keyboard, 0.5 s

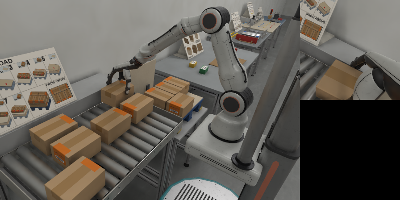R -135 636 1184, -14 97 -19, -84 -1 54, 111, tips 21 5 177, 33 137 178, 9 137 178, -14 59 81, -31 59 74. Base. Camera 816, 5 51 86, 100 -9 0

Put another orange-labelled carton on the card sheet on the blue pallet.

> d58 r94 w21 x15 ring 0 1 -1
